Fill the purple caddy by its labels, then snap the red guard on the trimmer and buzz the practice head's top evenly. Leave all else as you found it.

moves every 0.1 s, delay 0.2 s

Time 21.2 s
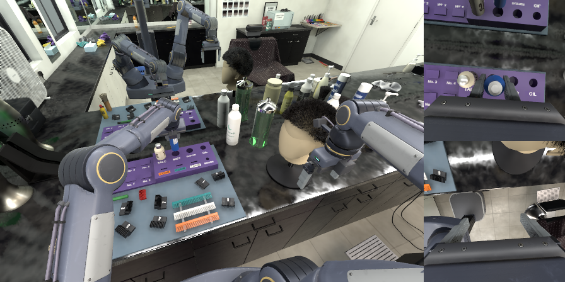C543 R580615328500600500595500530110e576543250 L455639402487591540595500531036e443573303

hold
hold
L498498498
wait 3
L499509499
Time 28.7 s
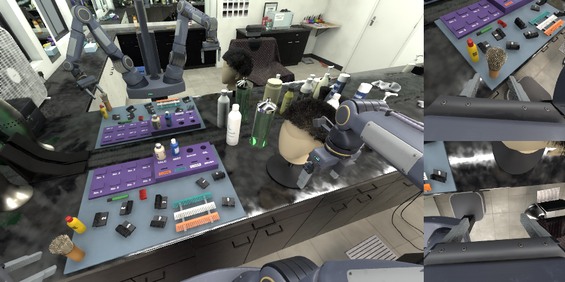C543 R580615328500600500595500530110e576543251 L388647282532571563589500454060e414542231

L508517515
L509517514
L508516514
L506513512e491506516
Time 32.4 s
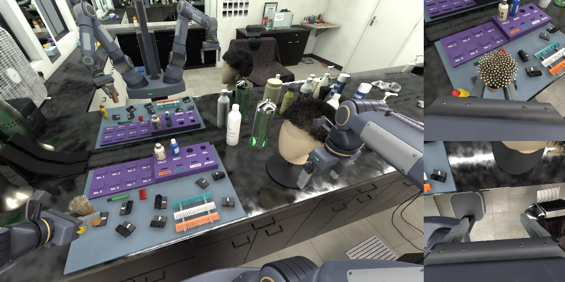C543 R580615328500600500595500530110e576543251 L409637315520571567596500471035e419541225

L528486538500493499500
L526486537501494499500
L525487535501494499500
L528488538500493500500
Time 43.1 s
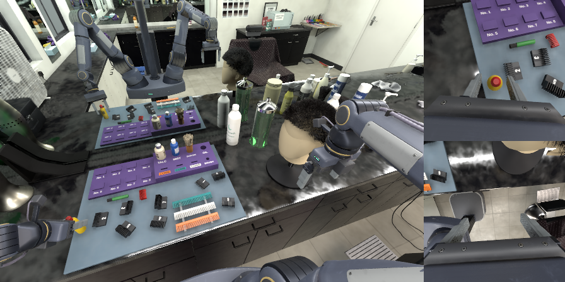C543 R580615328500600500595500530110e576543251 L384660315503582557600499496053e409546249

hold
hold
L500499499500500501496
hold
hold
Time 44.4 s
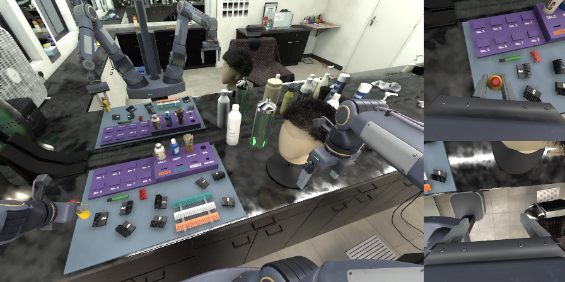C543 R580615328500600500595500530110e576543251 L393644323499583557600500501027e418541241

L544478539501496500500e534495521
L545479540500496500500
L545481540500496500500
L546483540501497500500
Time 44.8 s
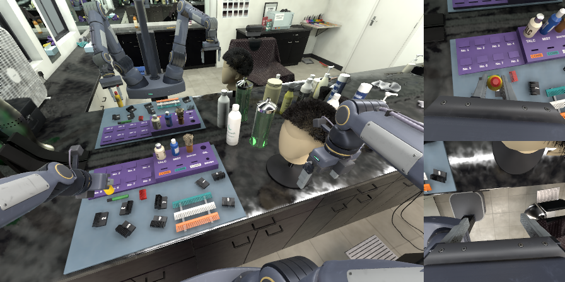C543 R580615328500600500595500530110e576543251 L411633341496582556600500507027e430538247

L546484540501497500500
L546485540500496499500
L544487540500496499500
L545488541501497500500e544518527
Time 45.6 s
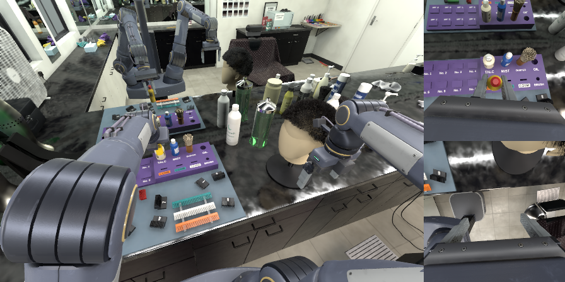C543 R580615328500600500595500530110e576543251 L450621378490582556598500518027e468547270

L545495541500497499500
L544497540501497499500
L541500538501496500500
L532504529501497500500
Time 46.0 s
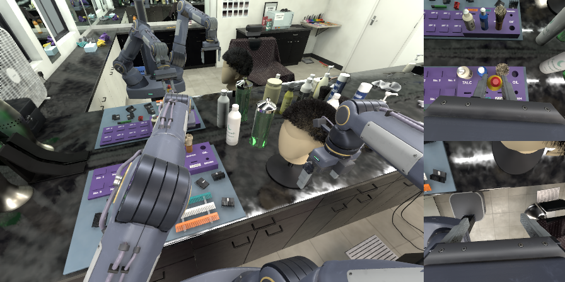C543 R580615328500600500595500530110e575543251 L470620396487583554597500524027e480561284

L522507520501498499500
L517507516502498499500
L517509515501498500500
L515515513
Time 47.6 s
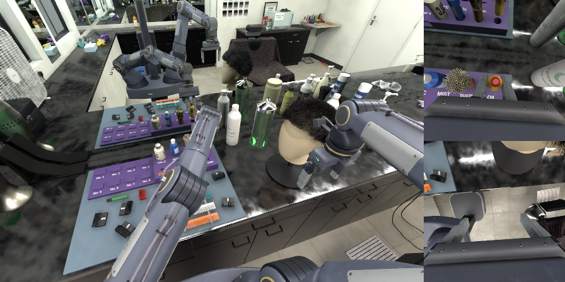C543 R580615328500600500595500530110e575543251 L488644413482582554595500531027e484593304

L500509498
hold
hold
hold
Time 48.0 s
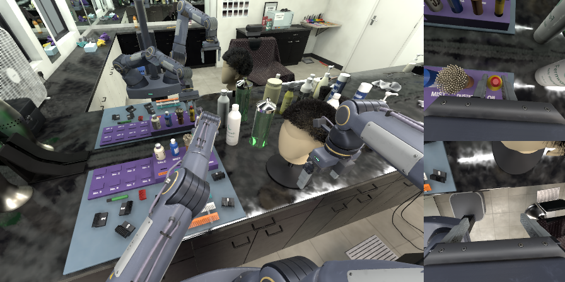C543 R580615328500600500595500530110e575543251 L488649413483583553595500531027e485595304

hold
L498499498
L497498498
L498498498
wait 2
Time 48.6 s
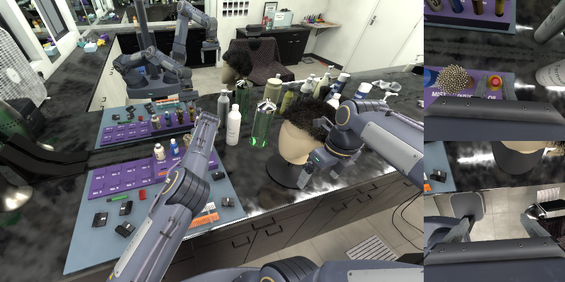C543 R580615328500600500595500530110e575543251 L487649412483583553595500531027e485594304

L500501499
L501503499499500500500
L501504499
L500505499
L500508499
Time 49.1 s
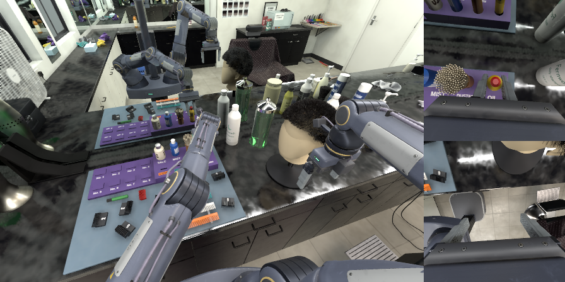C543 R580615328500600500595500530110e575543251 L488650413483584552595500531027e485595304

L499511498
L499512498
L500511498
L499508498
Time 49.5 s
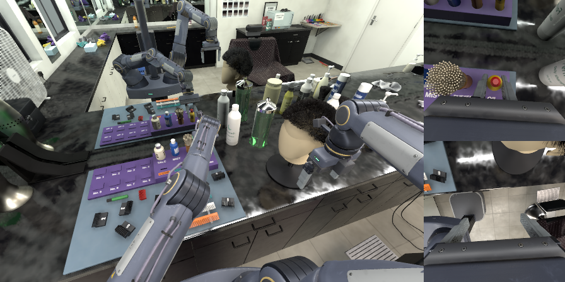C543 R580615328500600500595500530110e575543251 L488655413483584552595500531027e485597305

L499504498
hold
hold
hold
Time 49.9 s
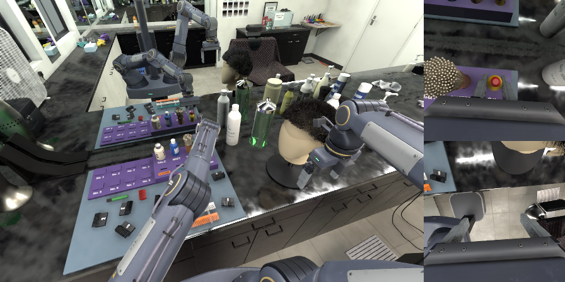C543 R580615328500600500595500530110e575543251 L488658413483583552595500531027e486598305

L500499499500500500512
hold
hold
hold
L499499498
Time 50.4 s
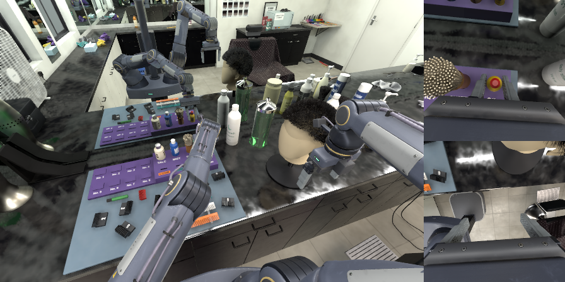C543 R580615328500600500595500530110e575543251 L488658413483583552595500531039e486599305

hold
L501492494
L503479486
L504467476500497500500
L503460467498492500500
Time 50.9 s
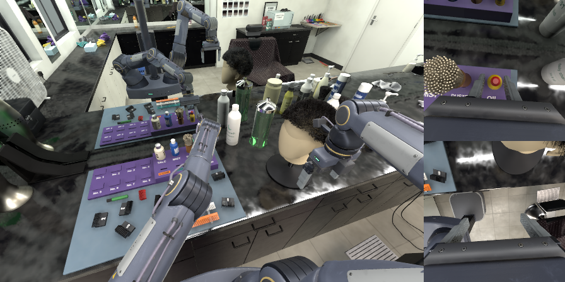C543 R580615328500600500595500530110e576543250 L488656411483583552595500531039e487597304

L494467457496483499509
L479481447494473497500e518476469
L469495441494468496518e518482471
L466503440494467495500e514484473
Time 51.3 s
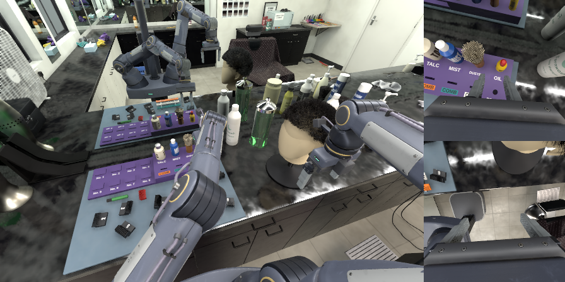C543 R580615328500600500595500530110e575543251 L488642396475586546588500547039e494583293

L465507442495469495507e510486478
L464510442495469495500e507488480
L465514443495469494500e505490484
L465516446496469494500
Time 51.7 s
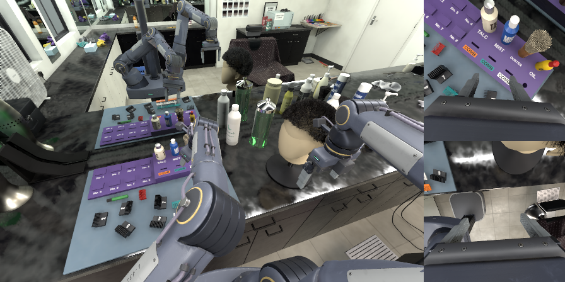C543 R580615328500600500595500530110e575543251 L473643370466591524556499583064e500575281

L466519449498469494500
L468523452499470493500
L474524462499474494500
L480525475499479495500
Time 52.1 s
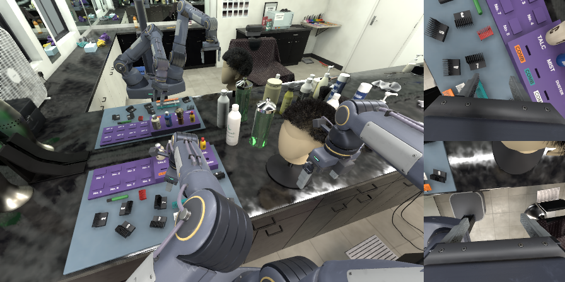C543 R580616328500600500595500530110e575543251 L459652348469595505514499599064e501570275

L488519488500487497500
L495509495
L499501498500499500500
hold
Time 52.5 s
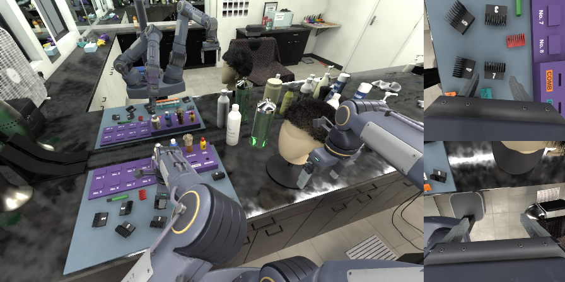C543 R580616328500600500595500530110e575543251 L452661338475597497487500599064e500570277

hold
L498505500
L497511500
L496513499
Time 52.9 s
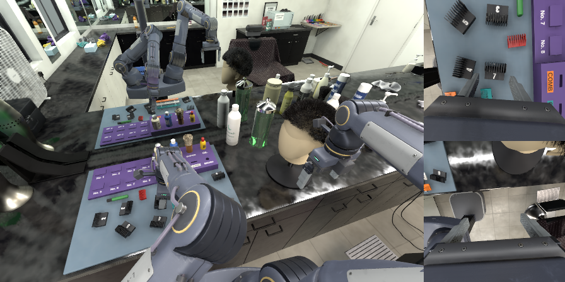C543 R580616328500600500595500530110e575543251 L452661338474597497487500599064e500571277

L496513498e502509506
L496513498500500500500
L496511498
L497506498
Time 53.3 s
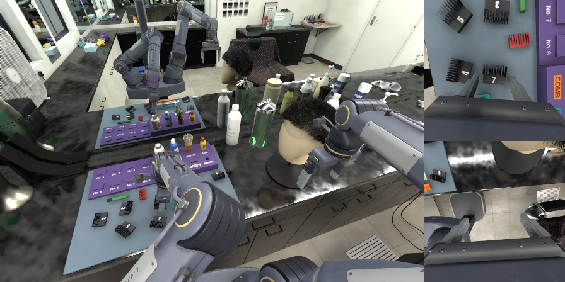C543 R580615328500600500595500530110e575543251 L451667338474597497487500599064e500573280

L499501499
hold
L500499499500500500482
hold
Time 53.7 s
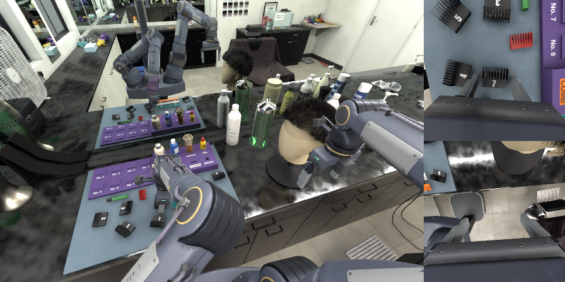C543 R580615328500600500595500530110e575543251 L450669338474597496487500599064e500575281

hold
L499500499
hold
hold
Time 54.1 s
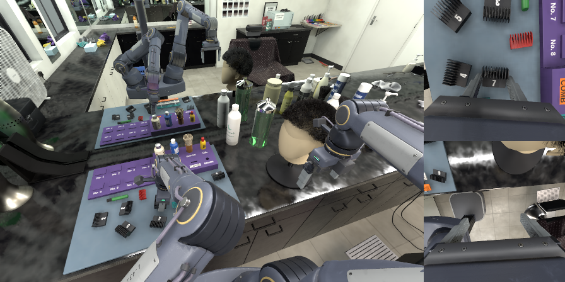C543 R580615328500600500595500530110e575543251 L450669338474597496487500599050e500575281

hold
L499500499500500500495
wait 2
L497486501500505500500
L492473505500513500500
L478471514500525500500
L463475523500536500500
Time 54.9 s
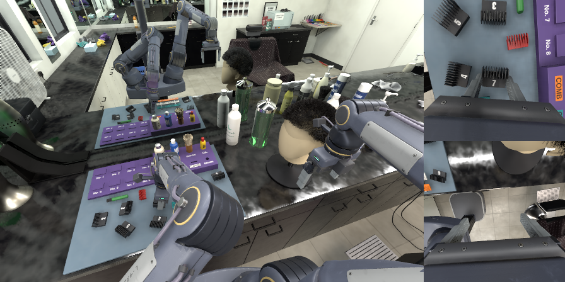C543 R580615328500600500595500530110e575543251 L449665339474597498493500600049e499573280

L454481530500541500500
L450486533501542500500
L449493533501543500500e437485519
L451498532501543500500e434493519
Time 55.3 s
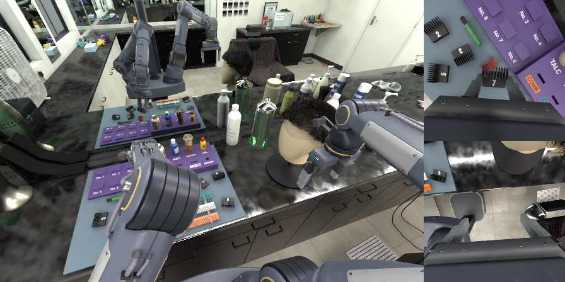C543 R580615328500600500595500530110e575543251 L433656350477597511545501589049e483562283

L458505527500540500500
L469511520500534500500
L483516511501523500500
L493518504501513500500
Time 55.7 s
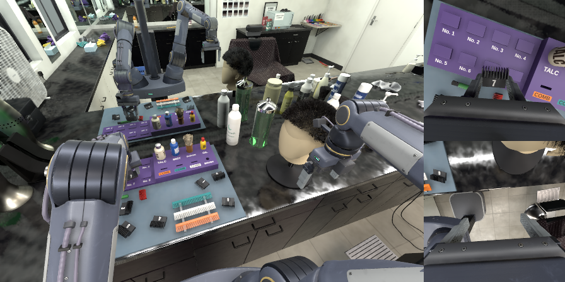C543 R580615328500600500595500530110e576543251 L414657363488597522588500547049e455558290

L499512500501506500500
hold
hold
hold
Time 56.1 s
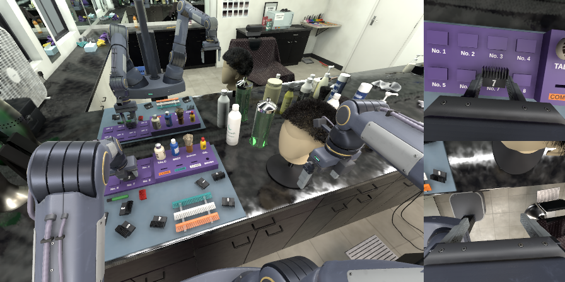C543 R580615328500600500595500530110e576543251 L410663365492596525595500530049e445561293

hold
hold
L501500499
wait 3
L499501499
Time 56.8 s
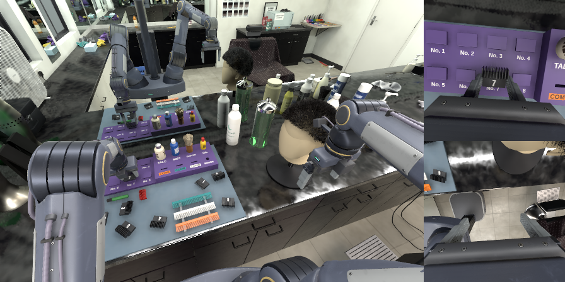C543 R580615328500600500595500530110e576543251 L411663365492596525595500530049e445561293

L499503499501500500500
L499503499
L499502499
L500503499
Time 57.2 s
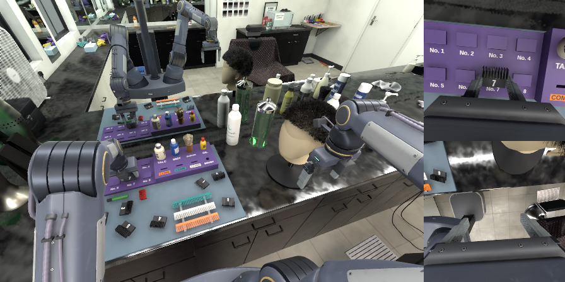C543 R580615328500600500595500530110e576543251 L411664365492596526595500530049e444561294

L500504499
L500504498
L500503498
hold
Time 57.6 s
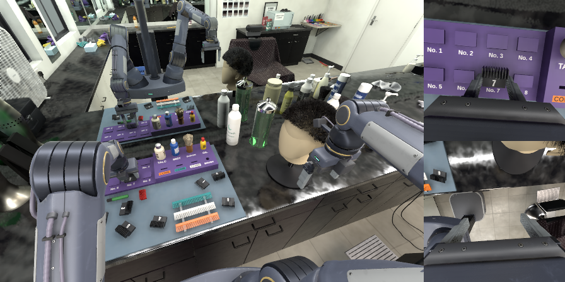C543 R580615328500600500595500530110e576543251 L411666365492596526595500531049e444562294

L499500499
hold
hold
L499500499500500500510
L499500499500500500505
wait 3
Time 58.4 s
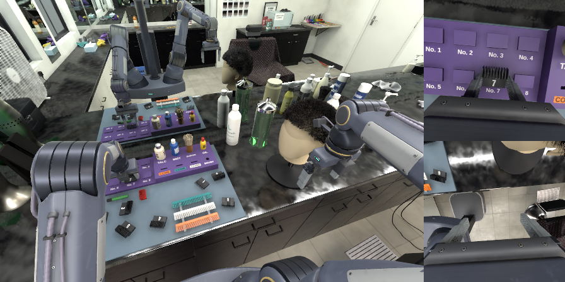C543 R580615328500600500595500530110e576543251 L410666365492596526595500531049e444562295

hold
L501491497
L502477493
L500469484500490500510
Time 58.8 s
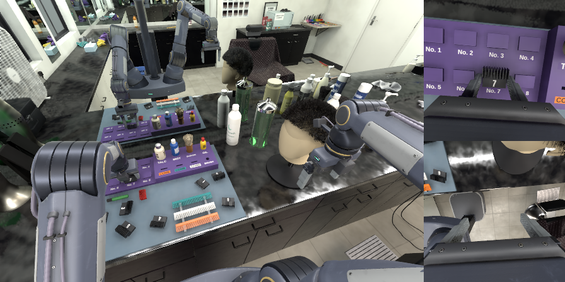C543 R580615328500600500595500530110e576543251 L410666365492596526595500531054e444562295

L496471472500474500500e530484481
L493479462500462500500
L489487454500456500500
L486496449499454500500
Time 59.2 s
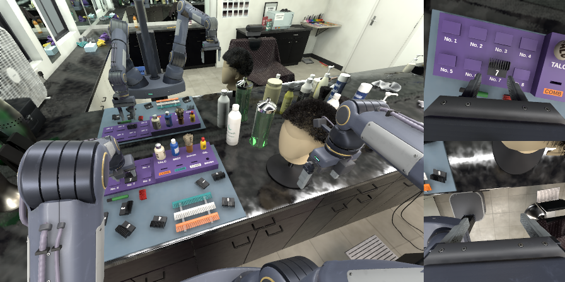C543 R580615328500600500595500530110e576543251 L410656358487596524588500547060e451556288

L485502447499453500500
L485506450499454500500
L486511455499457499500
L488515464500463499500e514517515
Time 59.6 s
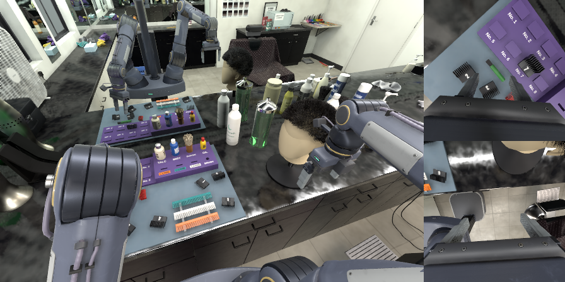C543 R580615328500600500595500530110e576543251 L405653338476596511538500592064e465554283

L490518477500473500500e508518518
L493515487499483500500
L497507495500493500500
L499501498
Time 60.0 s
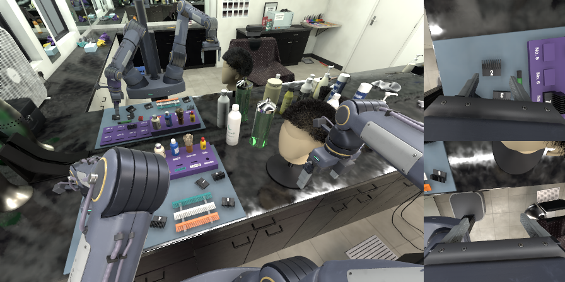C543 R580615328500600500595500530110e576543251 L400659323475597496484500599064e471561289

hold
hold
L498505499
L496511499
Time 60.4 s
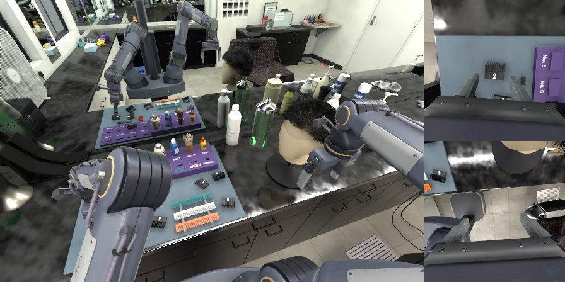C543 R580616328500600500595500530110e576543251 L400661321475597495478500598064e471562290

L496513498
L496513498
L496513498
L497511498500500500500
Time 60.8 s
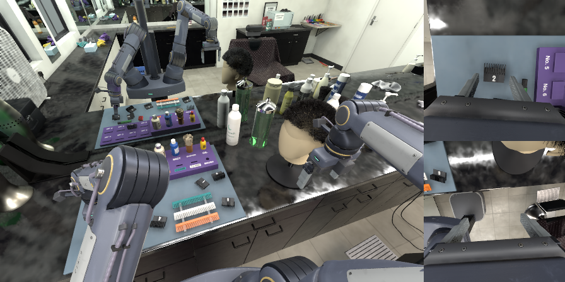C543 R580616328500600500595500530110e576543251 L399665321475597494478500598064e469564292

L498506498
hold
hold
L500499499500500500481
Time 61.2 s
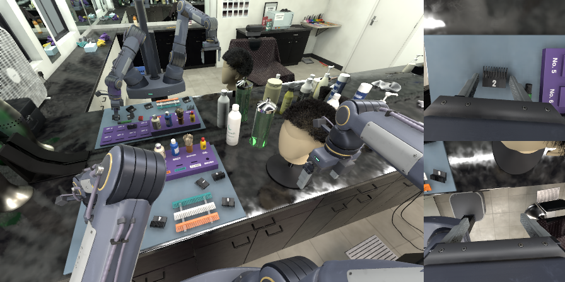C543 R580616328500600500595500530110e576543251 L397670321475597494478500598064e467566295

hold
hold
hold
hold
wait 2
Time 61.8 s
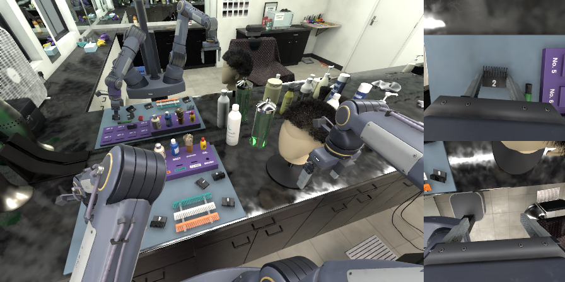C543 R580616328500600500595500530110e576543251 L397670321475597494478500598050e467566295

hold
L499487501500504500500
L498474507500510500500
L496470523500521500500
L493473539500532500500
L491480550500536500500
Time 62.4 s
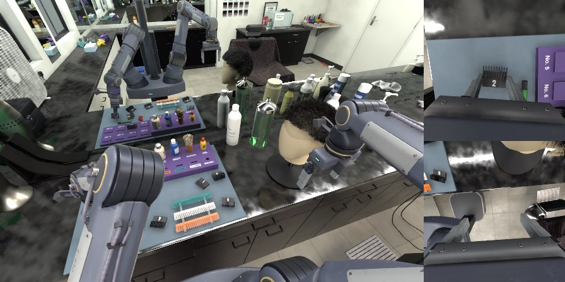C543 R580616328500600500595500530110e576543251 L397664322474597496485500599050e467563292

L491484557501537500500e471500506
L491490557501536500500e469507511
L492494558501537500500e465511514
L492499557501537499500e463516517
